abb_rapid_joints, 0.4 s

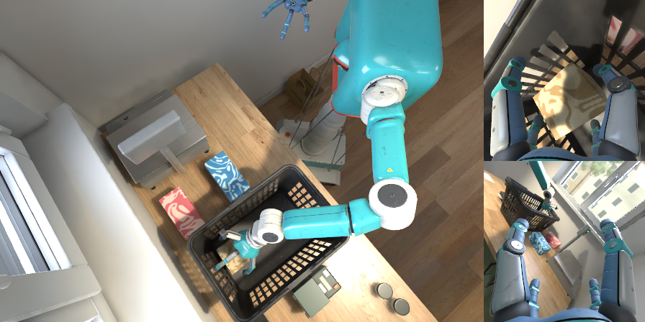R joints 41 26 -23 138 62 -56 99, 343 12 369, 25 97 -7, 97 -25 1, 126, tips 0 -73 123, 72 0 123, 0 72 123, -72 0 123. L joints 72 110 -98 90 -103 39 -36, 404 750 179, 43 43 -79, 71 -71 0, 109, tips 0 62 123, 75 0 121, 0 -61 123, -75 0 121. Torso joints 547. Camera 382 718 1084, 4 -29 -96, -99 -14 0
T_ROB_R: MoveAbsJ [41.2,25.9,-22.6,138.0,61.6,-56.5,99.4], vmax, fine, tool0;
T_ROB_R: g_MoveTo 126.1;
T_ROB_R: Set_thumb [0.0,-72.5,123.2];
T_ROB_R: Set_index [72.4,0.0,123.3];
T_ROB_R: Set_middle [0.0,72.4,123.3];
T_ROB_R: Set_ring [-72.4,0.0,123.3];
T_ROB_L: MoveAbsJ [72.5,109.9,-97.7,89.6,-102.6,38.9,-35.8], vmax, fine, tool0;
T_ROB_L: g_MoveTo 109.4;
T_ROB_L: Set_thumb [0.0,61.5,123.1];
T_ROB_L: Set_index [75.4,0.0,121.4];
T_ROB_L: Set_middle [0.0,-61.3,122.9];
T_ROB_L: Set_ring [-75.4,0.0,121.4];
Set_torso [547.3];

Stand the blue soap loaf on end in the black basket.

T_ROB_L: MoveAbsJ [78.5,112.9,-88.2,93.1,-100.3,54.2,-39.4], vmax, fine, tool0;
T_ROB_L: g_MoveTo 109.6;
T_ROB_L: Set_thumb [0.0,62.2,122.7];
T_ROB_L: Set_index [75.1,0.0,121.6];
T_ROB_L: Set_middle [0.0,-61.2,122.9];
T_ROB_L: Set_ring [-75.1,0.0,121.6];
